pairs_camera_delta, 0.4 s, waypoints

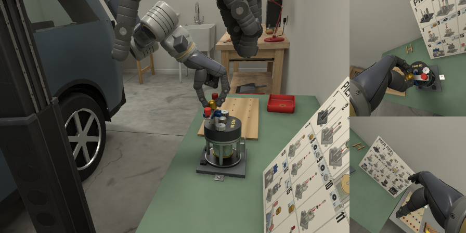R 5 -69 245, 8 91 42, 99 -4 -11, 96, tips 15 -12 123, 21 106 124, 4 106 125, -13 107 122, -28 104 102. L 97 -39 671, 8 91 42, -98 14 -11, 18, tips 15 -30 124, 24 -63 125, 6 -63 125, -10 -43 55, -22 -42 51. Base. Camera 1288, -8 -91 -42

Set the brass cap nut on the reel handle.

R: position x=+0 y=+0 z=+0 | L: position x=+1 y=+1 z=-1 rotation rx=-0.6 ry=-6.2 rz=-2.9 grip=+10 thumb thumb_x=+0 thumb_y=+4 thumb_z=+0 index index_x=+0 index_y=-4 index_z=+0 middle middle_x=+0 middle_y=-4 middle_z=+0 ring ring_x=+0 ring_y=+1 ring_z=+1 little little_x=+1 little_y=+0 little_z=+0 | base forward=+0 left=+0 turn_left=+0.0
